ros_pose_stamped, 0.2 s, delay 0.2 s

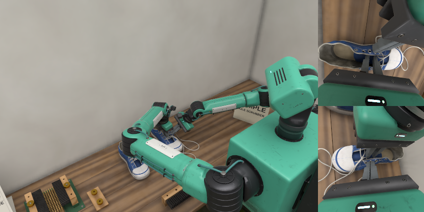R 675 -38 74, 38 50 -77, 90 -1 44, 1. L 687 2 64, 0 -18 -98, -100 1 0, 12. Base. Camera -200 650 1073, 67 -46 -59, -58 -81 -3
right_pose: {position: {x: 0.6751, y: -0.0380, z: 0.0744}, orientation: {x: -0.626, y: -0.703, z: -0.336, w: 0.026}}
right_gripper: {position: 0.0011}
left_pose: {position: {x: 0.6873, y: 0.0017, z: 0.0637}, orientation: {x: 0.701, y: -0.708, z: 0.063, w: 0.062}}
left_gripper: {position: 0.0120}
base: {forward: 0.0000, left: 0.0000, turn_left: 0.000}

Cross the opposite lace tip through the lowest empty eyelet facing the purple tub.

right_pose: {position: {x: 0.6751, y: -0.0382, z: 0.0743}, orientation: {x: -0.626, y: -0.703, z: -0.335, w: 0.026}}
right_gripper: {position: 0.0000}
left_pose: {position: {x: 0.6874, y: -0.0029, z: 0.0636}, orientation: {x: 0.698, y: -0.706, z: 0.084, w: 0.088}}
base: {forward: 0.0001, left: 0.0000, turn_left: 0.000}
